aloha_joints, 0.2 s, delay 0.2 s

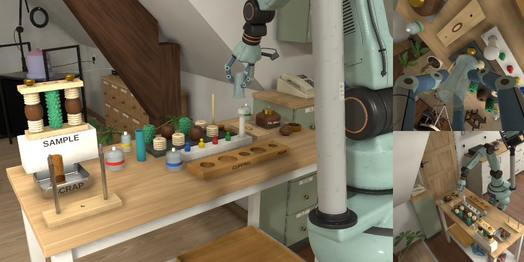R joints 8 4 108 1 35 -119, 501 -70 216, 39 -6 -92, -31 93 -19, 34, tips 0 -25 145, 21 12 146, -22 13 146. Torso joints 256. Base. Camera -491 788 482, 78 -53 -33, -56 -83 -1
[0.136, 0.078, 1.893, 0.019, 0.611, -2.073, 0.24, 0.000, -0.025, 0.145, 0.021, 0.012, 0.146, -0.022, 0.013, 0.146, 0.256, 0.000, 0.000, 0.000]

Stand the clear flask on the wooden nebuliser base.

[0.298, 0.211, 1.706, 0.004, 0.679, -1.993, 0.13, 0.000, -0.017, 0.142, 0.010, 0.006, 0.141, -0.011, 0.006, 0.141, 0.256, 0.000, 0.000, 0.000]
